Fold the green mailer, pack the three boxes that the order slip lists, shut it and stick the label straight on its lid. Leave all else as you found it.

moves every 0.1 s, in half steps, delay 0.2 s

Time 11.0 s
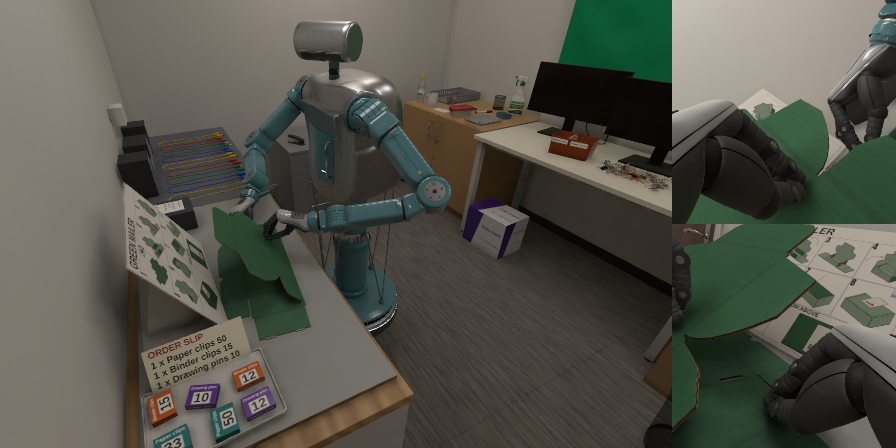C532 R422667493518581445441464428000t514544623i521549625m506549624e416628608 L444655475431572501572569499000t514462623i521452625m505454623e565626476

Rt504525486i498482490m498491496 L511502508502500503500t503479492i499510494m500503498
Rt503518491i499487494m498494498 L535488513500500509500t505468485i498517490m500507496
Rt502509496i500493497m499497500 L553482516501500518500t505469485i497517490
Rt501499500i498499500m501500502 L561482523501500527500
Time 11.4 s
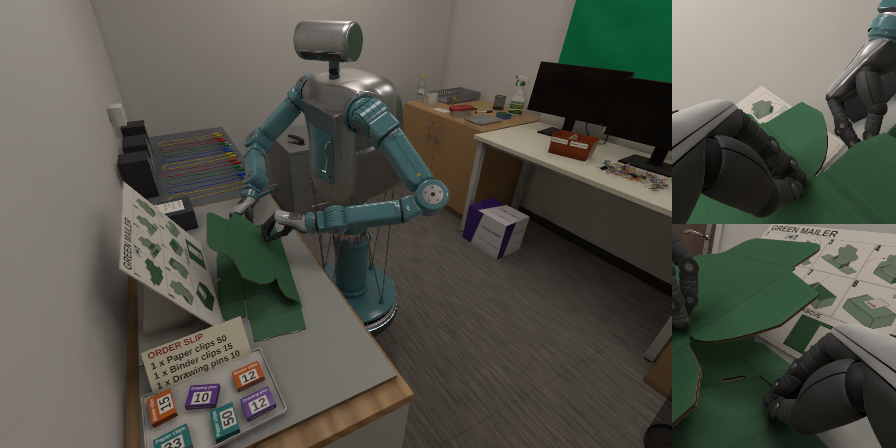C532 R422667492518581444441464428000t514546622i523548625m503549623e416628608 L447654475429571501571571499000t514457622i523453624m504453623e567619471

Rt500493502i497505502m500501502 L565494525502502531500i498518490
Rt500494501i499503501 L568506526502502529500t507474486i498519490
Rm499501502 L567518525503502521500
L562528525501502513500
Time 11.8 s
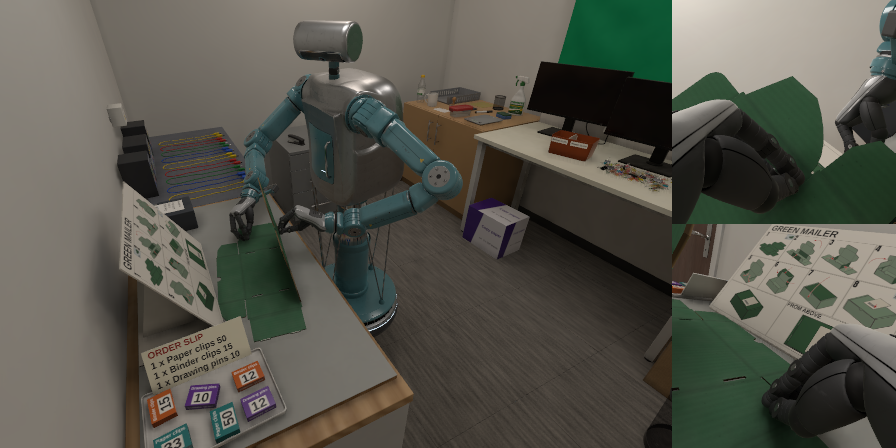C532 R422667492518581444441464428000t513545621i522548625m504550624e416628608 L460652480417555501555583499000t512454622i521452624m502452624e570605466

Rt500496501i501503501m499502502 L557538520500502509500t505481490i499514493m502505497
R497522504 L552540519501502506500t504488495i500509496m502503499
R497506504 L555528520t503496498i501504499m501500500
R497486504t500496500i501503501 L557512520t502503500i501499500m500499501
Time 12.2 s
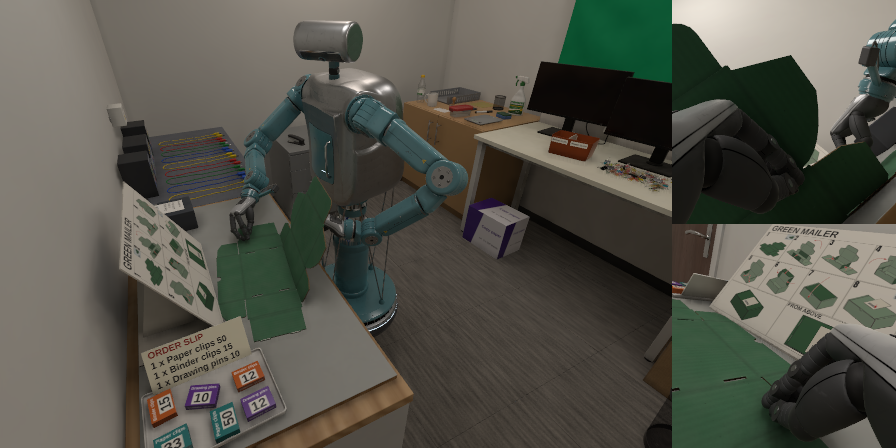C532 R423667492518581444441464428000t513545621i523548625m503550624e416628608 L472658484412548501548588499000t512455622i521452625m503451624e573606469

R498468501i501503501 L537502513i499499500m500499501
R502456499 L515498506t500502500i500499500
R502472499t502510497i499493497m501496498
R500488500t504522491i497484492m501491496
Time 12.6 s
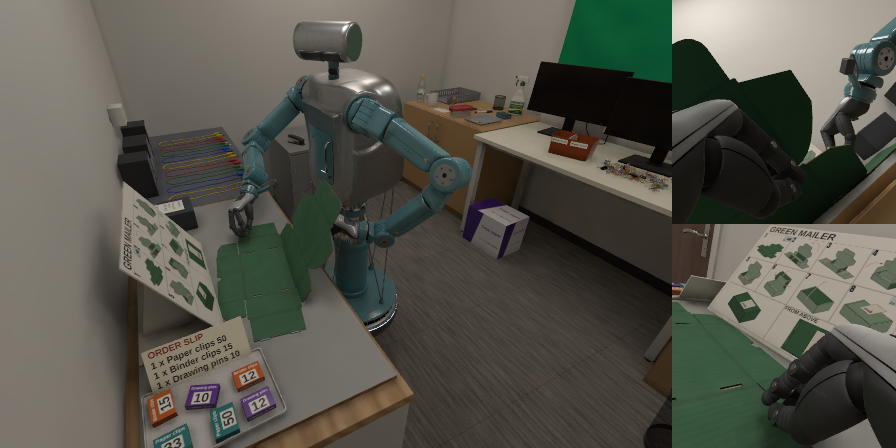C532 R422661493518582446440465428000t513541621i523551626m503552626e414625608 L480660487412548502548588499000t512459623i522453625m503450625e575603470

Rt504527487i497482490m501490494
Rt504518491i500487493m501493496
Rt505510496i505494498m502496498 Lm500501500e495500496
Rt504501499i506500501m502498499 Lm500501499e484496484
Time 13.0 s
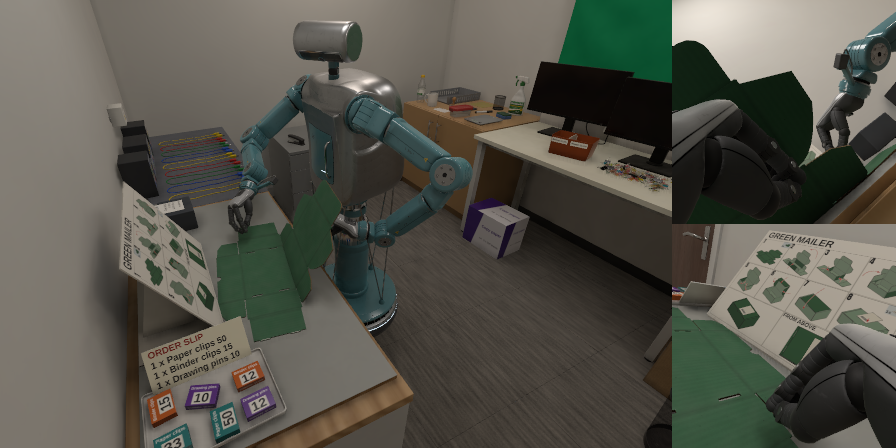C532 R422660493519582446440466428000t509546620i518546623m501551625e413624608 L480660487412548502548588499000t512460623i522453625m503450626e575603470

Rt503494501i506504502m501501500 L498502501e474492474
Lm501501499e470492471
R500502500i500503501 Le472492475
Rt501503499i499497499m501498499 Le476490477
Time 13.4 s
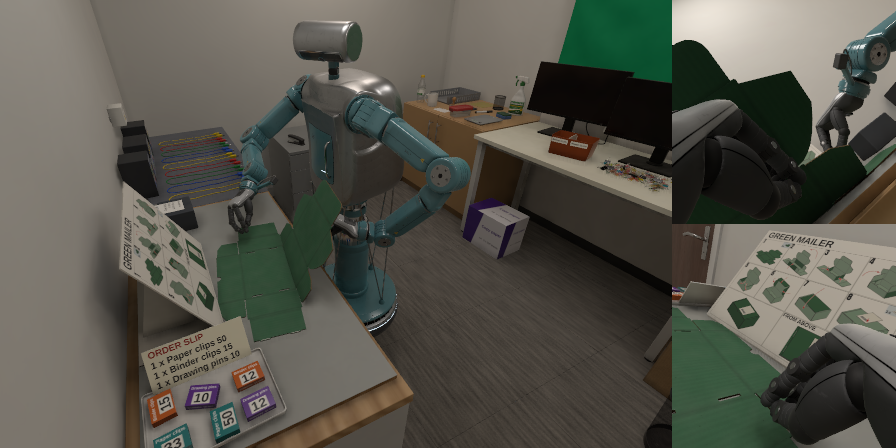C532 R422660493519582446440466428000t512543620i524550626m502552625e413625608 L480660487412548502548588499000t512460623i522453625m503450625e571602465

R499498503501498502500t502511497i498492497m501495498 L503504501499498498500i501496502e480496484
R498482517508488502500t502503500i499499499m501502500 L513526515501492490500t501506501i502488504m500494501
R495462535516476505500t501487503i500514502m500514502e442414514 L522546531503486480500t501519501i502478503m500485501
R494452547521470504500t501476503i501524502m500519501 L525554536501484474500t501526501i501475502m500477501
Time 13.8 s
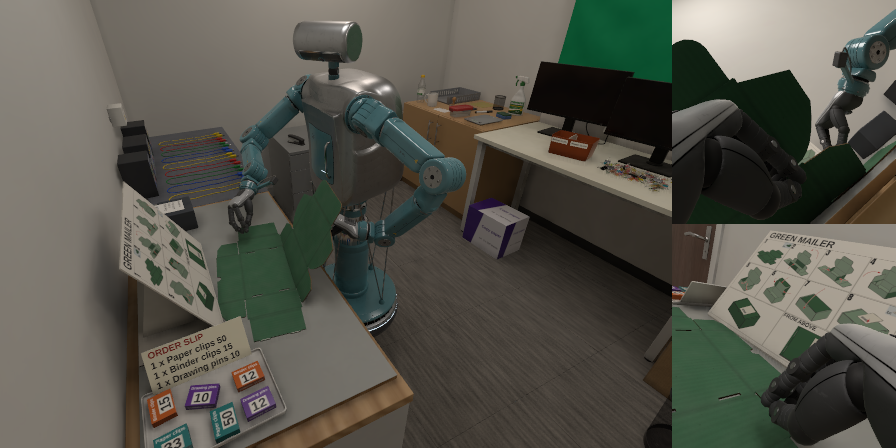C532 R422659494520583448443467425000t513545620i523548625m503551625e411622609 L481662488414551500551586500000t513460623i523448626m504449625e568601463

R497454548524470505500t500478503i499522501m501514500 L524554530499484473500t501521500i500479499m500482500
R498454545524470505500t500487501i499513499m501510499 L522552522498484471500i498487498m500485499
R496454546524468505500i498504499 L520550514498486471500
R496454546524468505500 L520546507499488470500t500501500i498498499m500495500
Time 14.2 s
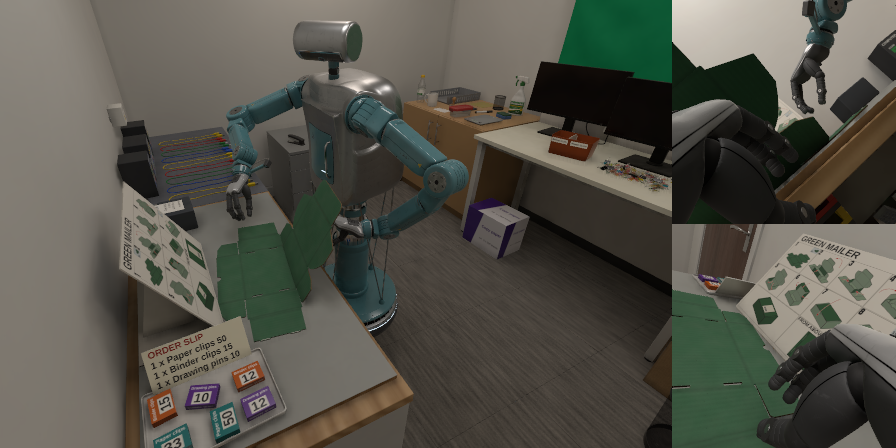C532 R422649505525591467462478410034t514522624i523572626m504570625e399598612 L487674494426566490566575507047t514486624i523422627m504426626e573606469

R495452544524468505500t501500500 L521542500499488470500
R495452544521470504500 L520542491499488470500
R495452544521470504500t501501501i499499500 L521540484499488470500t501499501i499501500
R498454545524468505500 L522536478499490470500
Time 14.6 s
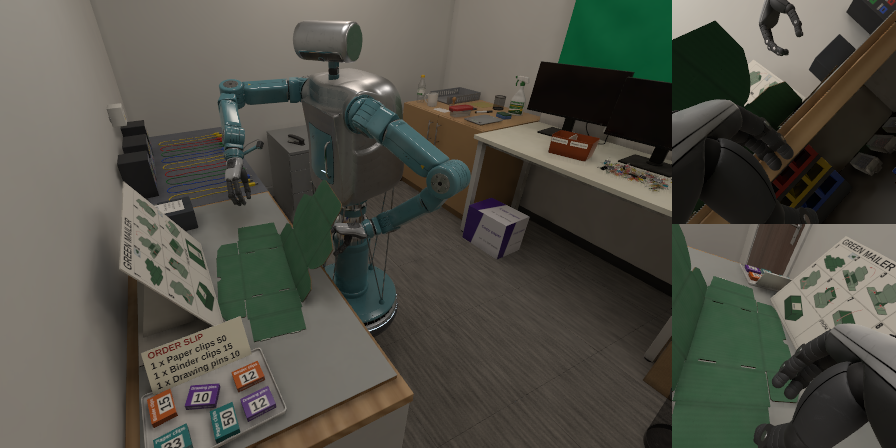C532 R421639515526596487484492402037t514521624i522573626m504573625e397576613 L492684494443580483579559513051t514487624i522420626m504421625e575607472

R499454544524468505500 L525534470501492469500
R500454546521468504500 L528530459504492470500
R499456544521468504500 L530524451507492471500e472464458
R498456545522470506500 L531510441509494472500e452442440
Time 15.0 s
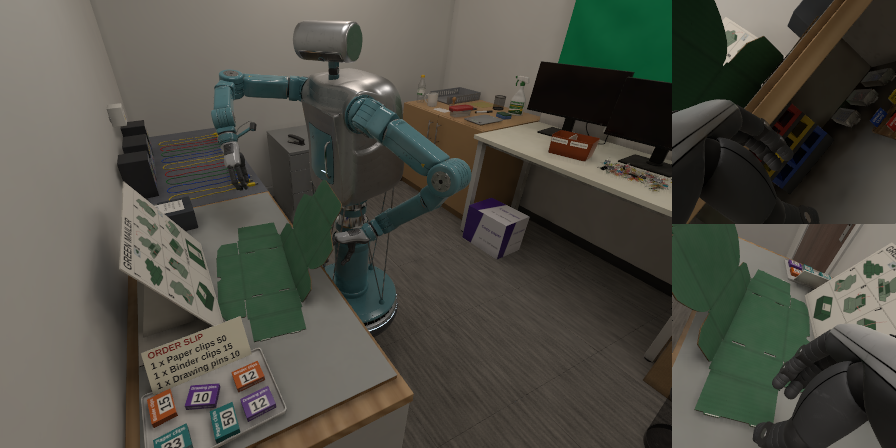C532 R420630526523597509507507400036t515521625i521572626m504573625e397570616 L498692488463591481589541520050t515486625i521421626m504421625e574604469

R499456544524470505500 L531494430511496475500
R499456544524470505500 L529474424512500484500
R499458544522470506500 L522458428514504492500
R498456545522470506500e509464492 L515444437512506500500
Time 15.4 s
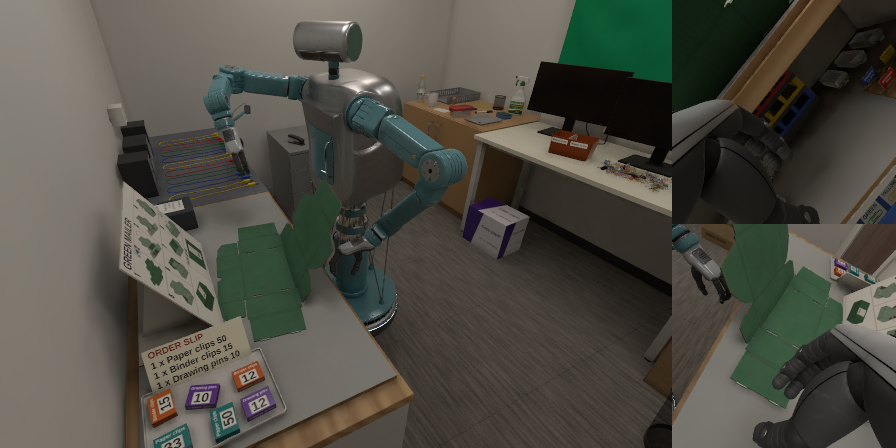C532 R420620536515595529528524407036t515521625i521572626m504573625e398565615 L505691474479597488594523524050t515486625i521421626m504421625e561589455

R498458545522470506500 L510432444509508504500
R500456546522470506500 L509424451506512510500
R500456546524470505500 L507420459503514514500
R500458546524470505500 L507416468501514518500
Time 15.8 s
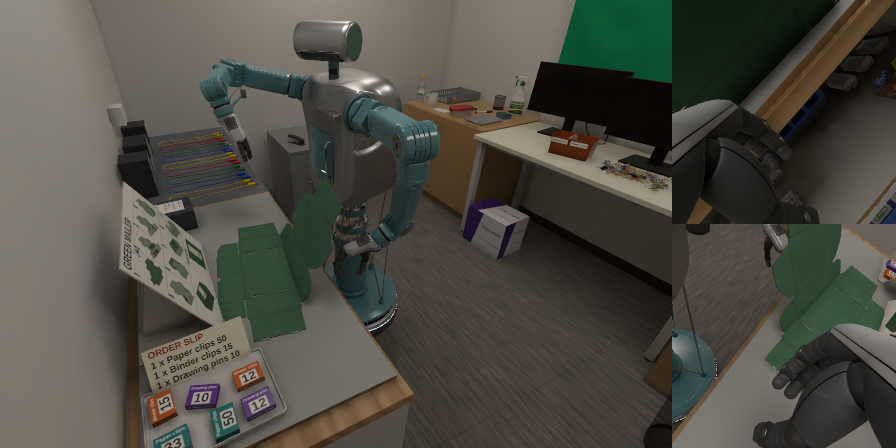C532 R419610546503589545546539420036t515521625i521572626m504573625e400558614 L507677462476597497595524520050t515486625i521421626m504421625e539569448

R500458546522470506500 L510414474497516520500
R500458546522470506500 L513414481495516519500e465454511
R501460543521472504500 L513418486493516520500
R499474526514482504500 L508448493496512514500
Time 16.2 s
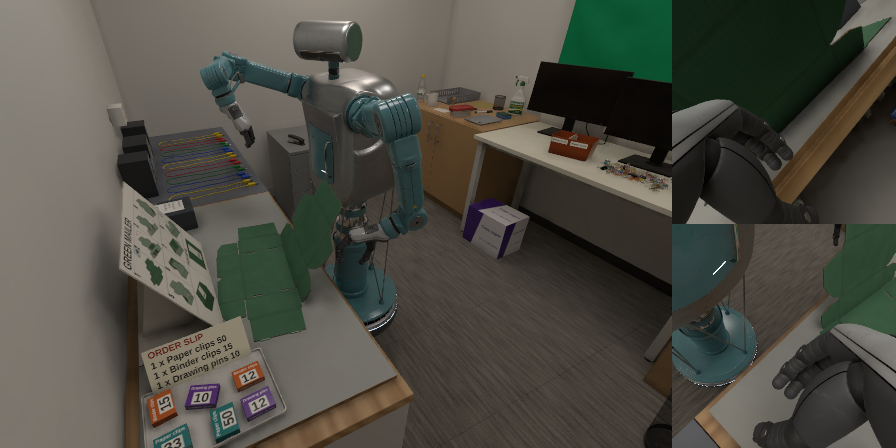C532 R419601557487581557560552440036t515521625i521572626m504573625e402553612 L509659456464593499593536509050t515486625i521421626m504421625e530557450

R500490509505494502500
hold
hold
hold
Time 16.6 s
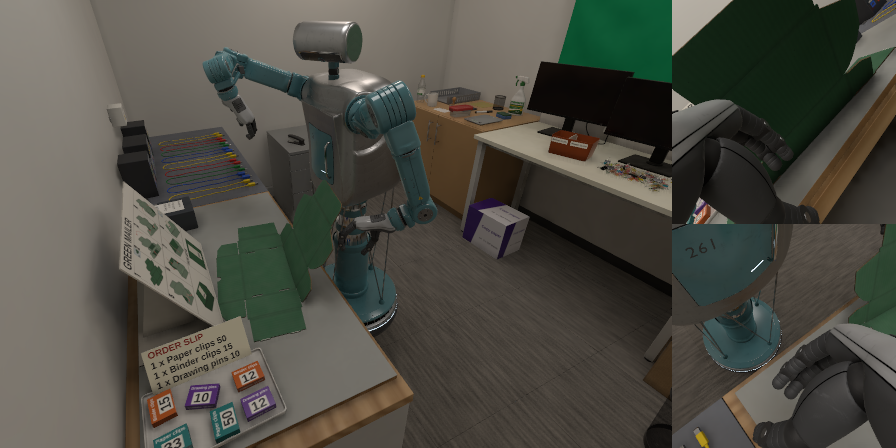C532 R418597560481577561564557448036t515521625i521572626m504573625e403551612 L510652455459591499591541504050t515486625i521421626m504421625e529554451

R500502500 B500502505
B500505515
L502500499 B500508526
B500512536
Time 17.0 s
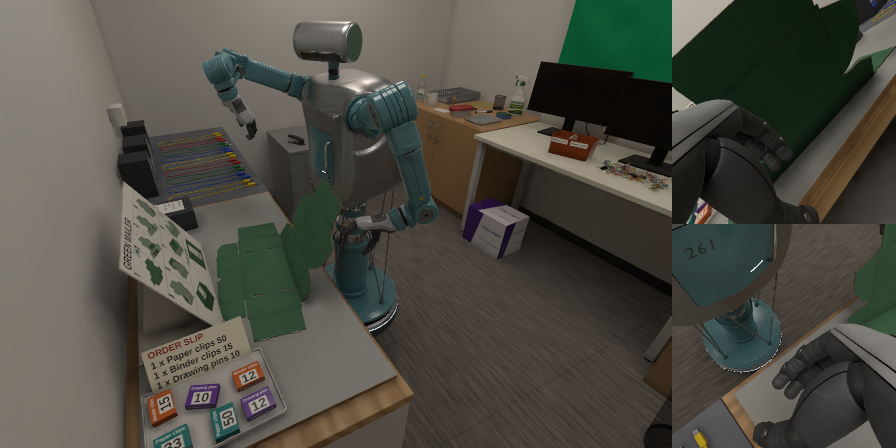C532 R419598558481577561565556449036t515521625i521572626m504573625e403552609 L513652454459591498591541505050t515486625i521421626m504421625e532554450

B500515545
B499518553
B499520560
B499522566
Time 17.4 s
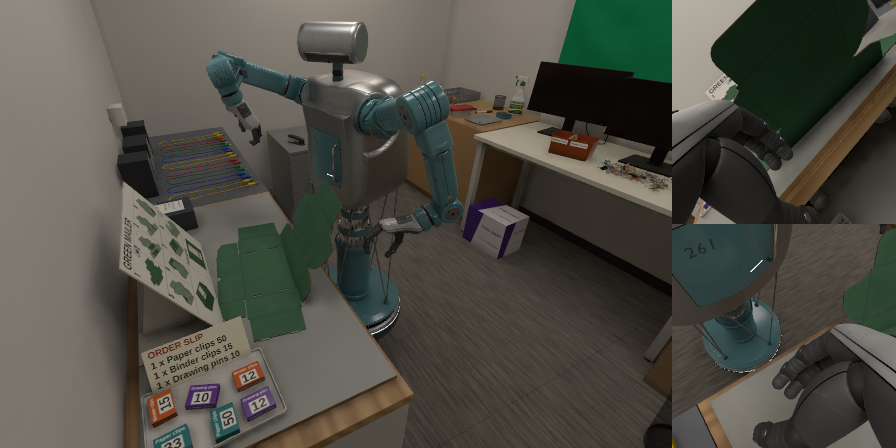C532 R427598539473577557571557458036t515521625i521572626m504573625e403552588 L533652450459591493589541518050t515486625i521421626m504421625e553554448

B499523571
B499524574
B499525576
B499525577
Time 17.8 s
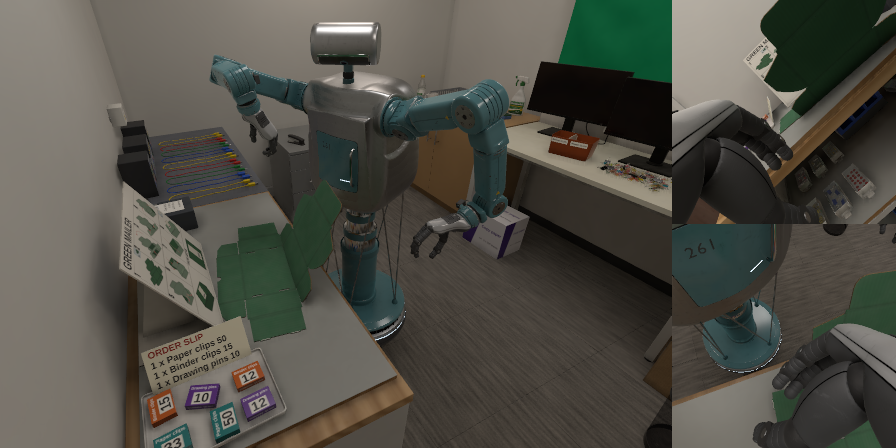C532 R444598513461577550578557475036t515521625i521572626m504573625e411552555 L568652448462591484583541537050t515486625i521421626m504421625e587554451

B499525576
B498524573
B498523569
B499521564
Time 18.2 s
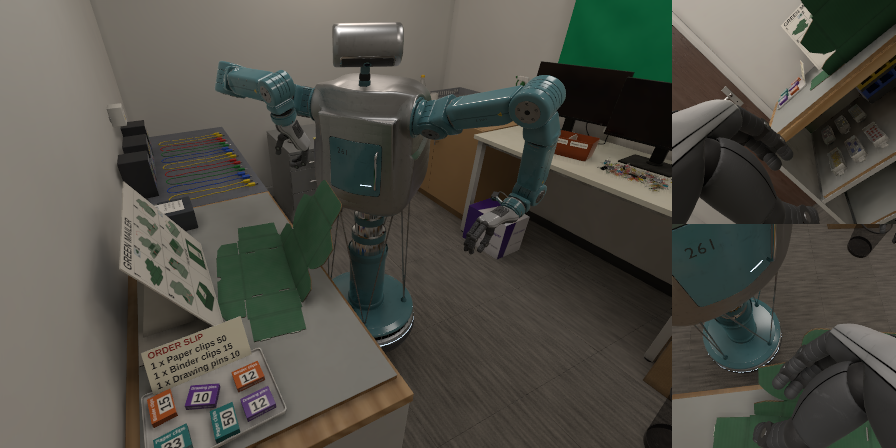C532 R469598489450577540582557494036t515521625i521572626m504573625e426552522 L604652455466591476572541555050t515486625i521421626m504421625e622554463

B500519558
B500516550
B500513541
B500510531
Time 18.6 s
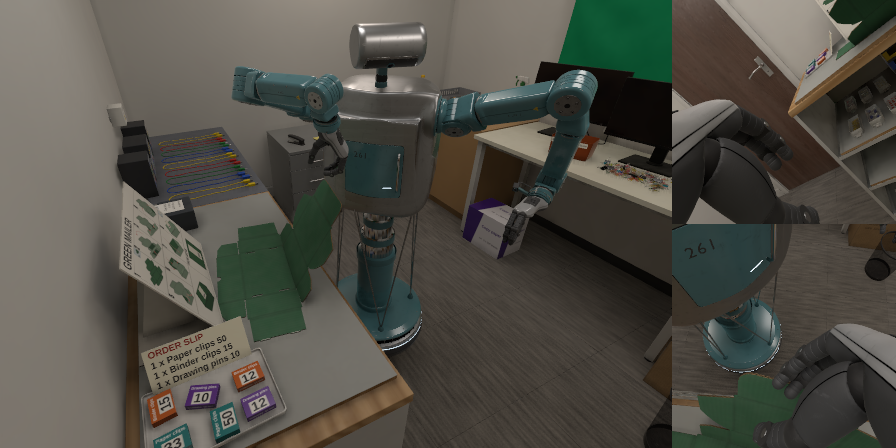C532 R491598474443577530582557509036t515521625i521572626m504573625e444552499 L631652466471591470561542567050t515486625i521421626m504421625e647554477

B500507522
B500504511
hold
hold
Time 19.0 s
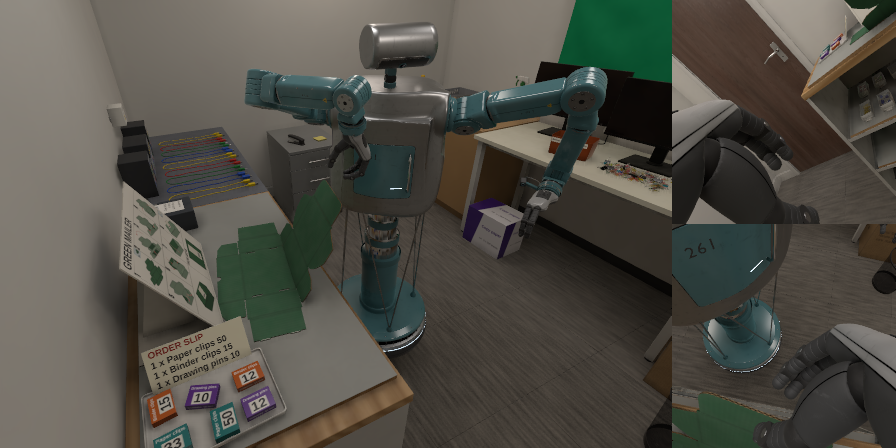C532 R501598470441577525581557515036t515521625i521572626m504573625e452552491 L641652472474591468556542572050t515486625i521421626m504421625e656554484

R493536504500502500500t500501500i500499500m500499500 B500500500
R491568508500504500500t500503500i500497500m500497500
R484570504t500504499i500496499m500499500
R478554498t501509498i500493498m500497499
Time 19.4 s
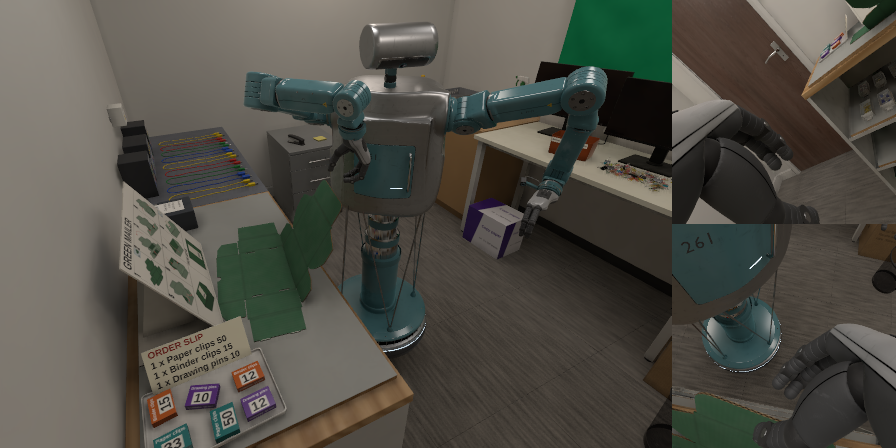C532 R500605471442577526581557514034t515522625i521571626m504572625e449555491 L640652472474591468556541572050t515486625i521421626m504421625e656554484

R479540496t500501500i501500500m500499500e483516503
R481534495i500502501e488514502
R483530494i500503501e488516502
R484528495t500498500e489516501
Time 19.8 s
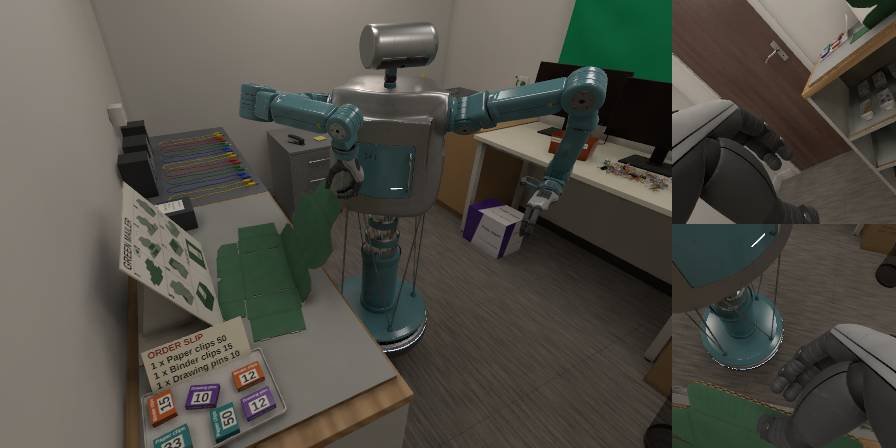C532 R496614470442577527581557513028t515526624i521568625m504570625e446560491 L640652472474591468556541572050t515486625i521421626m504421625e656554484

R489518497e494508501
Re498500501
hold
Rt500502500i500496500m500497500
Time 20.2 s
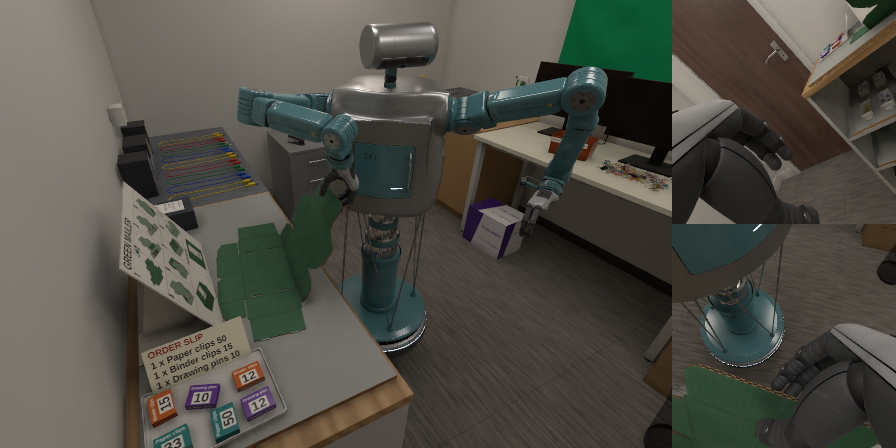C532 R493619470442577527581557513030t515524624i521569626m504570625e444562492 L640652472474591468556541572050t515486625i521421626m504421625e656554484

Rt500504500i500494500m500495500
Rt500504500i500494500m500495500
Rt500504500i500494500m500495500
Rt500504500i500494500m500495500
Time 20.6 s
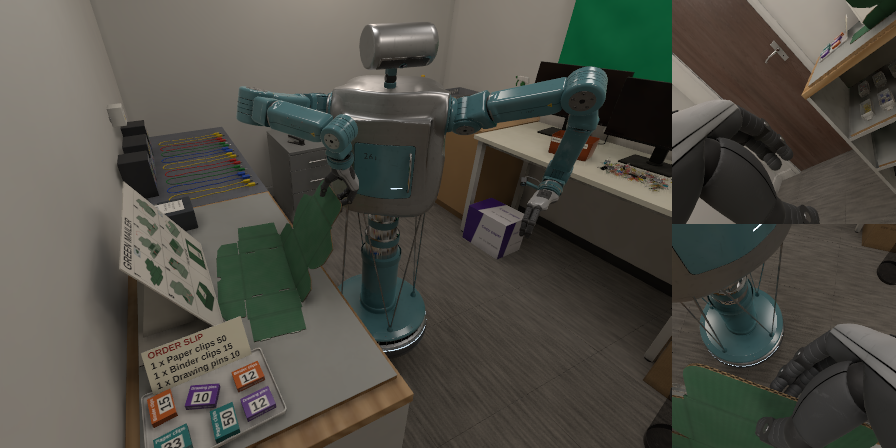C532 R493618470442577527581557513022t515527624i521564626m504565625e444562492 L640652472474591468556541572050t515486625i521421626m504421625e656554484

Ri500494500m500495500
Rt500503500i500494499m500495500
Rt500504500i500493499m500495500
Rt500504500i500494500m500495500
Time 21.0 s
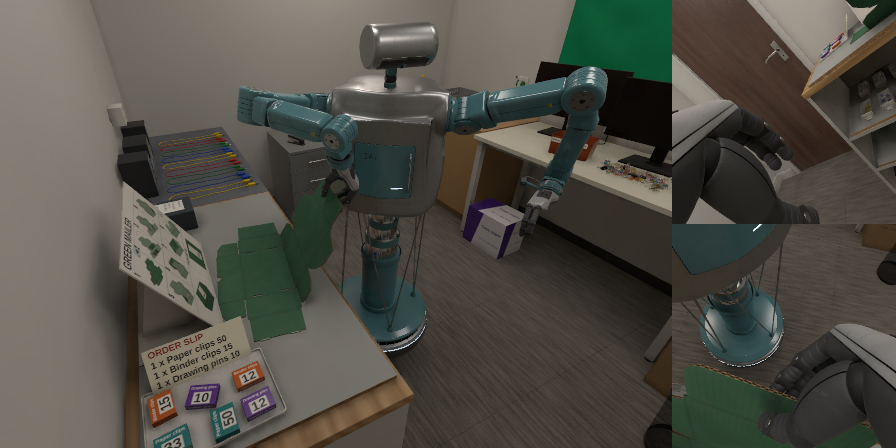C532 R493618470442577526581557513012t515531624i521557626m504559625e444562492 L640652472474591468556541572050t515486625i521421626m504421625e656554484

Rt500504500m500495500
Rt500504500i500497500m500495500
Rt500504500m500496500
Rt500504499i500496499m500498499
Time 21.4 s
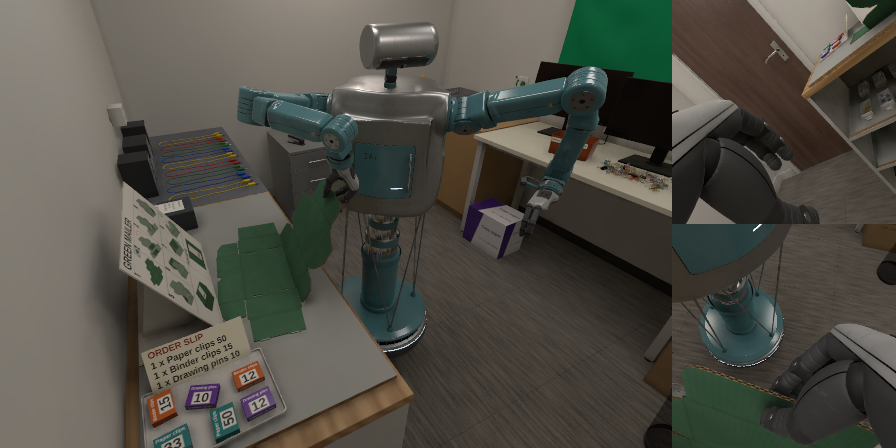C532 R493618470442577526581557513002t515536624i521552626m504554626e444562492 L640652472474591468556541572050t515486625i521421626m504421625e656554484

Rt501514495i499489496m500496497
Rt503524489i498483492m501492495
Rt503527488i498482491m501491495
Rt503527488i497481491m501490496
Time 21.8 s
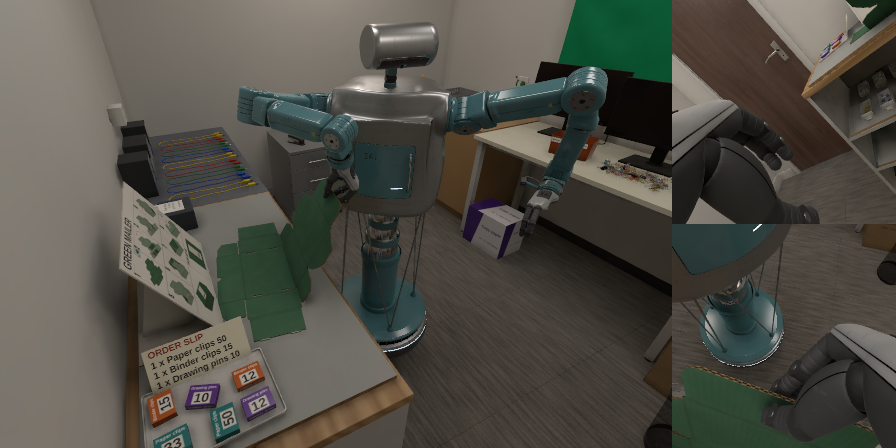C532 R493618470442577527581557513000t515538624i521549625m504552625e444562492 L640652472474591468556541572050t515486625i521421626m504421625e656554484

hold
Rt504527488m500491495
Ri497482491
hold
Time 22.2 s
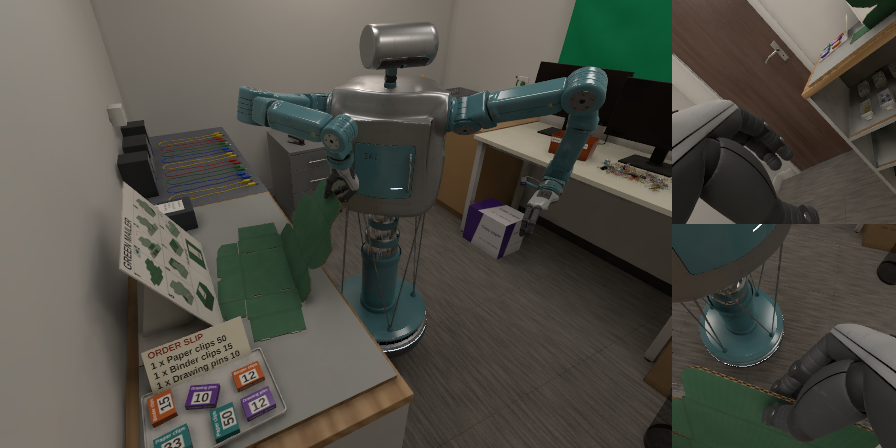C532 R493618470442577527581557513000t515537624i522548625m505551625e444562492 L640652472474591468556541572050t515486625i521421626m504421625e656554484

R500494500
R503470501
R504442503498500501500
R505426504499500503500
R505424504500500504500
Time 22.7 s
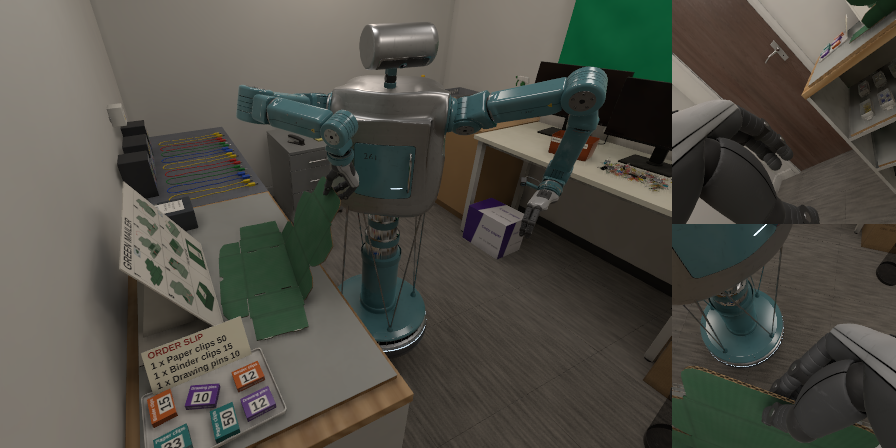C532 R494612470442577526581557513000t515538624i522548625m504552625e445559492 L640652472474591468556541572050t515486625i521421626m504421625e656554484

R505426504500500504500e515456510
R505430502499502503500
R511442491499510503500
R518456479499520503500
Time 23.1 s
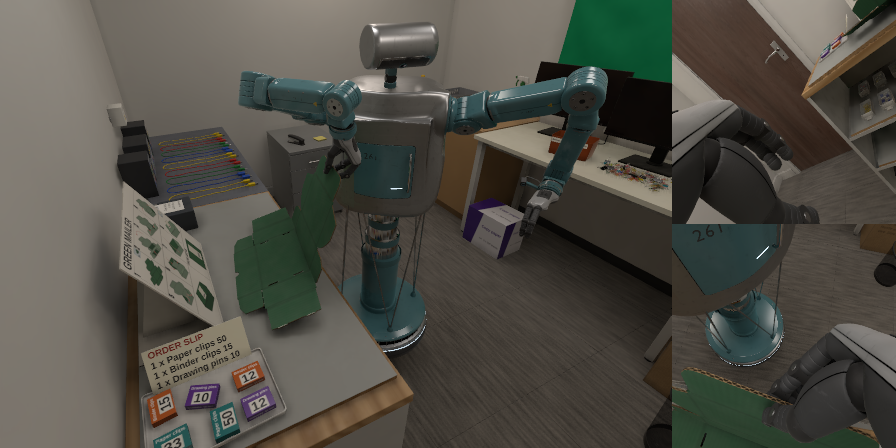C532 R494596471441576526580558512000t515537624i522548625m504552625e447550494 L640652472474591468556541572050t515486625i521421626m504421625e656553484

R524470466499530503500t505528487
R529482458501536502500
R534488458500538500500
R532488459500538500500
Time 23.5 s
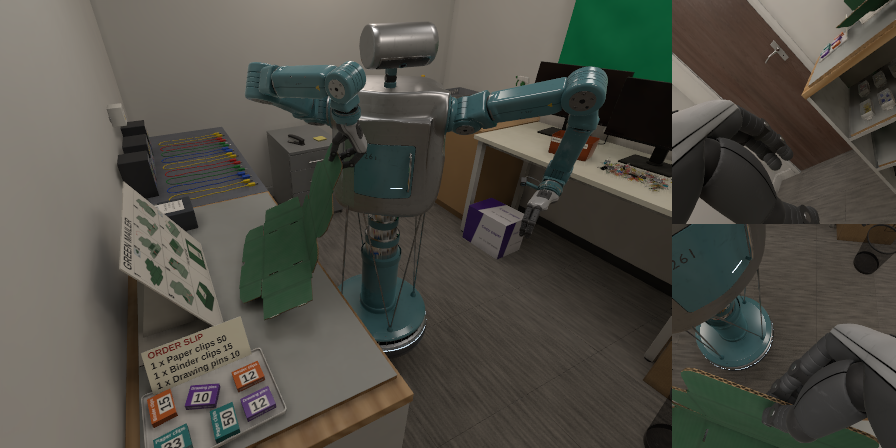C532 R500589465446575538580559496000t515537624i522548625m504552625e454548492 L640652472474591468556541572050t515486625i521421626m504421625e656554484

R528488459498540501500
R523488459498540501500e533492493
R516490459500538500500
R510490460500538500500
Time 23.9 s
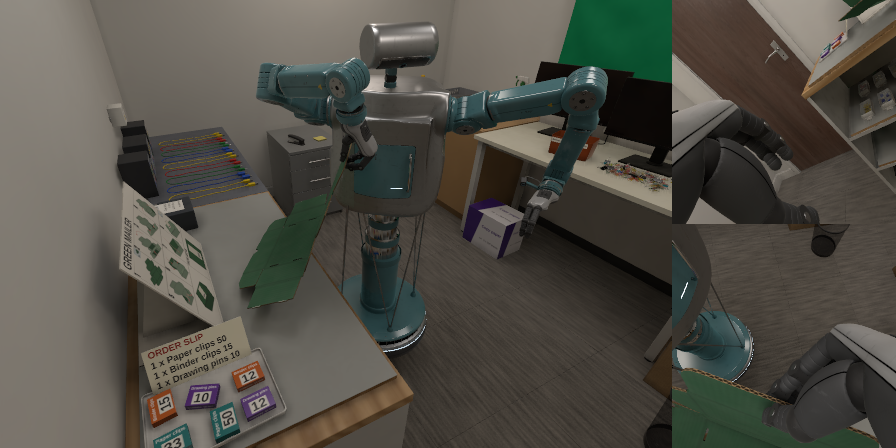C532 R506587456460575552576559473000t515537624i522548625m504552625e462548489 L640652472474591468556541572050t515486625i521421626m504421625e656554484

R502494462499538503500
R495498462499538503500
R488502463500540500500t506529487i497483492
R482502464500540500500
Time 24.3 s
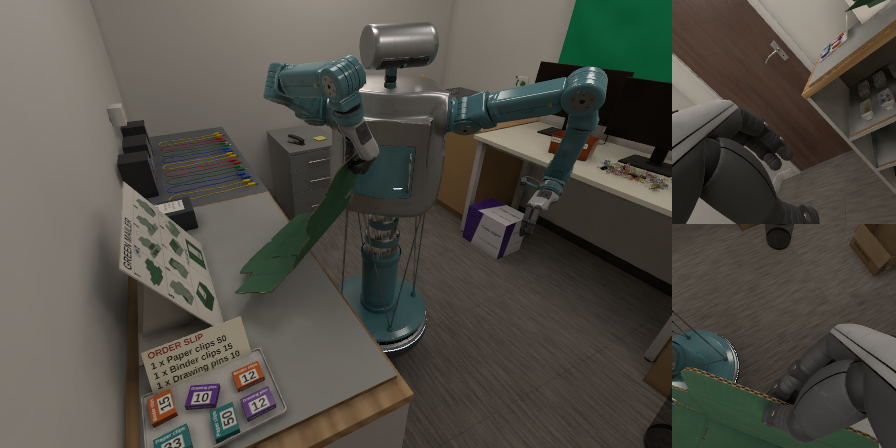C532 R508585448475575561565560453000t515537624i522548625m504552625e466548488 L640652472474591468556541572050t515486625i521421626m504421625e656554484

R476500465500538500500
R472498467498538501500e492498502
R467500470498538501500e486496503
R462498473500538500500e482498508
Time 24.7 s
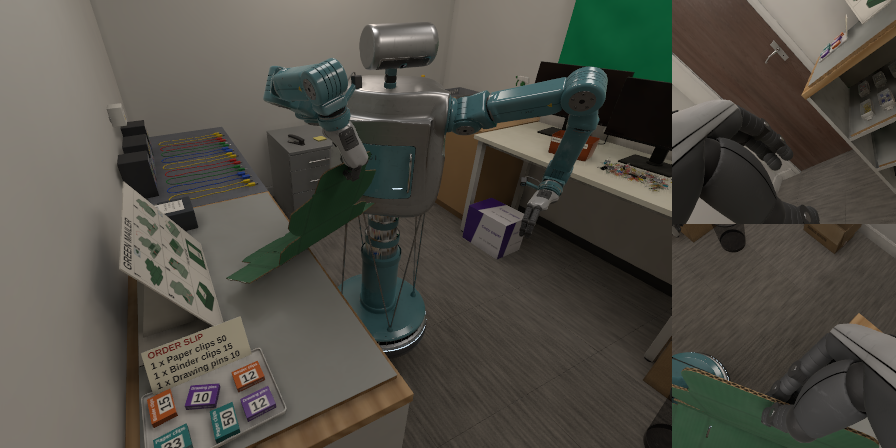C532 R504586441494575566549559436000t515537624i522548625m504552625e465550487 L640652472474591468556541572050t515486625i521421626m504421625e656554484

R457500476500540500500
R451500477501540502500
R446500482501538502500
R446500485500538500500
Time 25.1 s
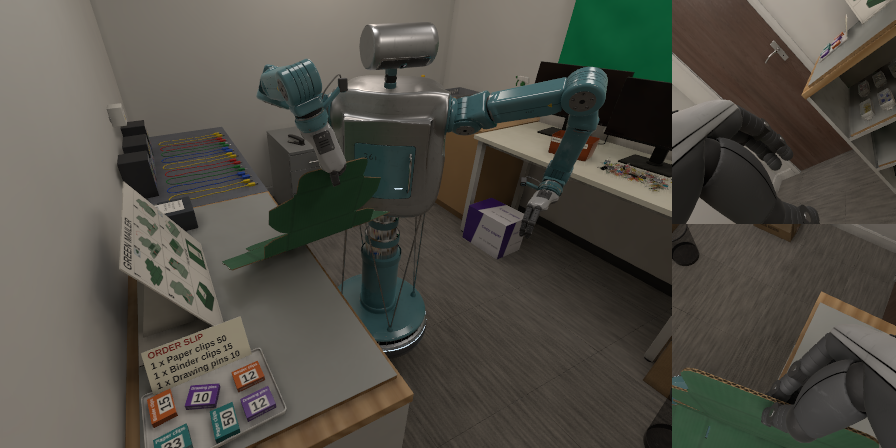C532 R495585435513575564528560425000t515537624i522548625m504552625e459549489 L640652472474591468556541572050t515486625i521421626m504421625e656554484

R441500489500538500500
R438500491501538502500
R434500496501540502500e456492527
R433500499500540500500e452490534
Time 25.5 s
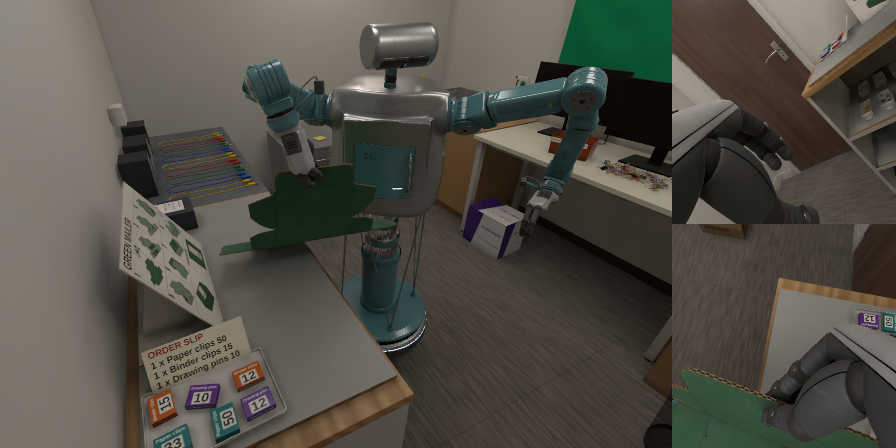C532 R483585433531575558505560420000t515537624i522548625m504552625e451549493 L640652472474591468556541572050t515486625i521421626m504421625e656554484

R429498503500538500500
R428500506500538500500
R427500509500538500500
R426498512501538502500
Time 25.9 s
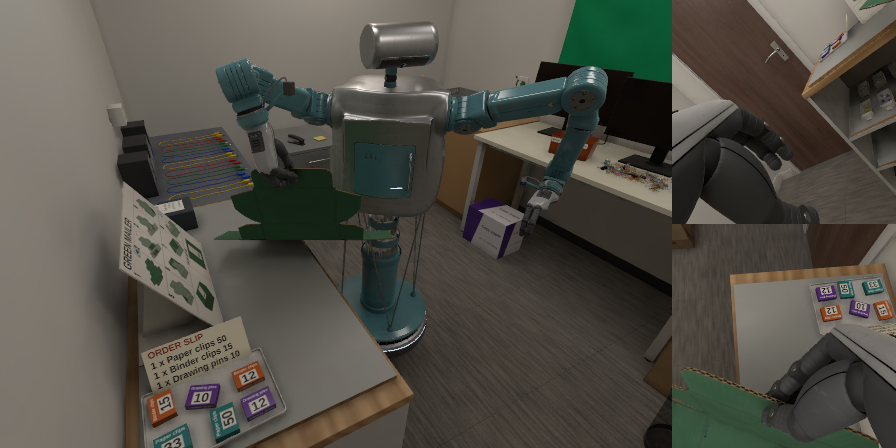C532 R469586433547575547482560422000t515537624i522548625m504552625e440548500 L640652472474591468556541572050t515486625i521421626m504421625e656554484

R425500517501538502500t507529486m500491496e458496544
R423500523500540500500e455496551
R422502525500540500500e458496551
R423504527500538500500e460500552
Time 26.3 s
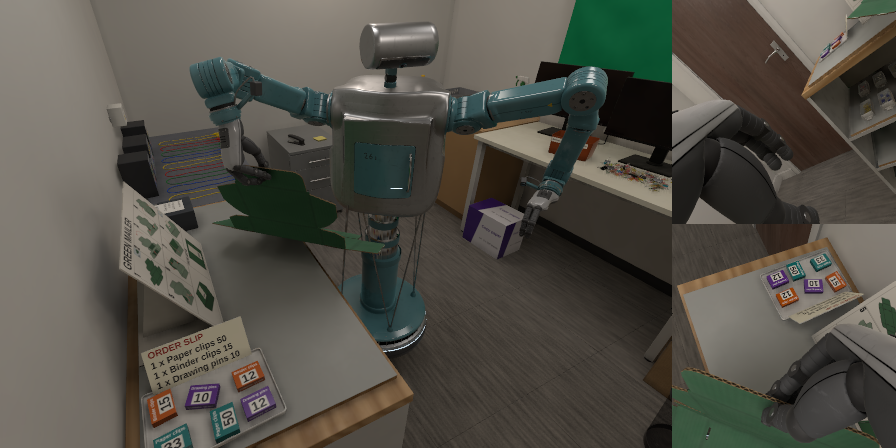C532 R453586435558575531460559430000t515537624i522548625m504552625e431548510 L640652472474591468556541572050t515486625i521421626m504421625e656554484

R424506529500538500500e462504551
R426508532501538502500e464508555
R439504543501536502500e465506564
R456498552497536504500e462510574
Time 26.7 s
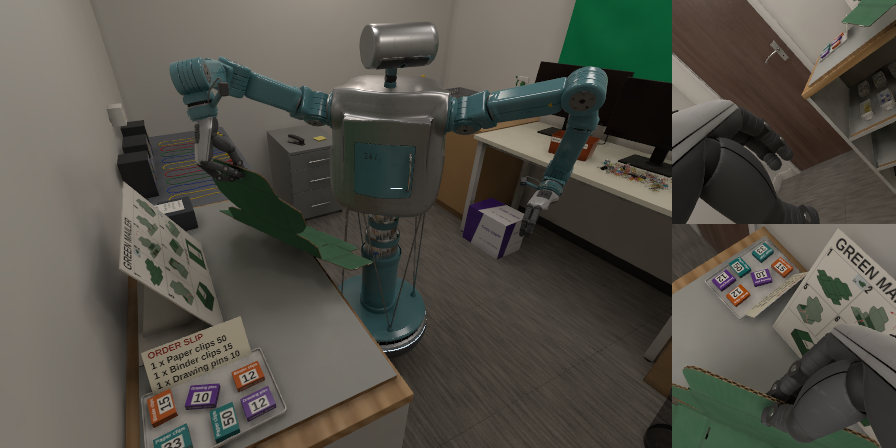C532 R437587441564576513442559444000t515537624i522548625m504552625e422548521 L640652472474591468556541572050t515486625i521421626m504421625e656554484

R460496555496534505500e462520572
R456498548497534506500e471520567
R444504536495532507500e477520549
R440510524494530510500e480526539
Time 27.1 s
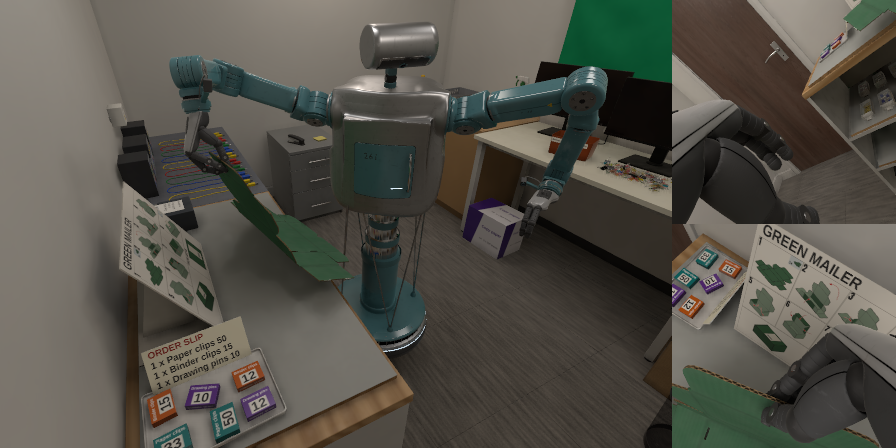C532 R427587451562578494427555460000t515537624i522548625m504551625e415552536 L640652472474591468556541572050t515486625i521421626m504421625e656554484

R450524517494524510500e483530530
R465542511495516512500
R484558504495508512500
R497564502494504510500
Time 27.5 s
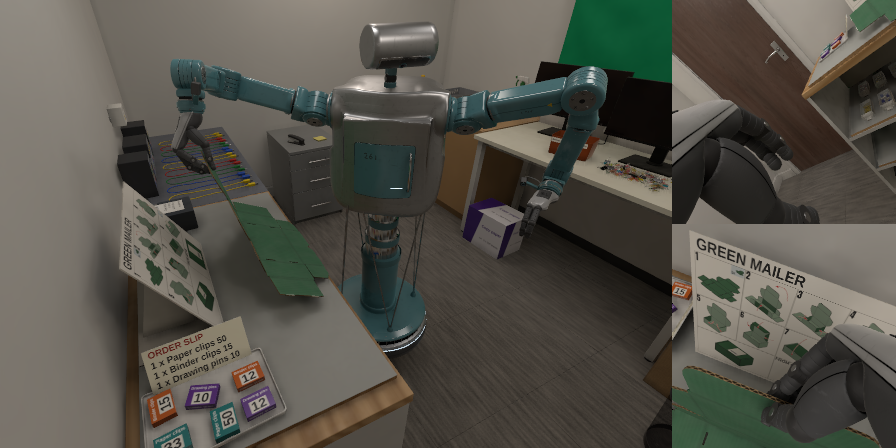C532 R416592455554582480417548471000t516537624i522548625m504551625e411558544 L640652472474591468556541572050t515486625i521421626m504421625e656554484

R501558502496500509500
R503546501497500506500
R503538501498500505500
R501536502498500505500
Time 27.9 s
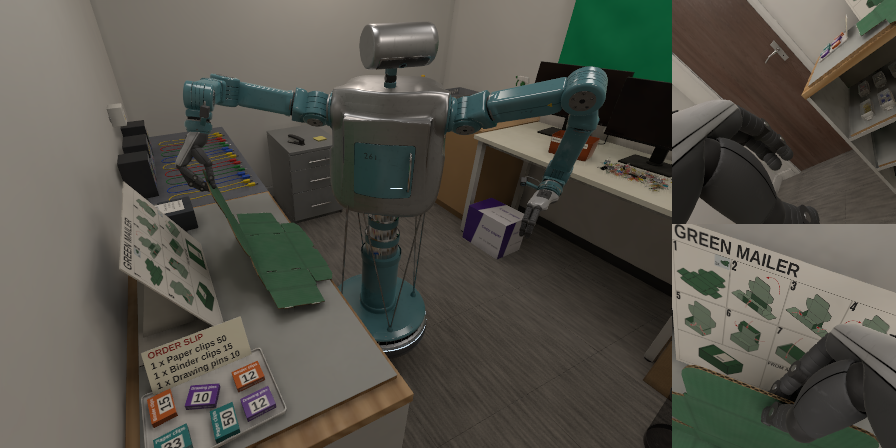C532 R416604455548585476413541471000t516537624i522548625m504551625e409563547 L640652472474591468556541572050t515486625i521421626m504421625e656554484

R500534500497500504500
R500532500497500504500t505523491i498487495m501494497
R500520500t502508498i499496499m500498499
Rt500499500i501500500m500501500
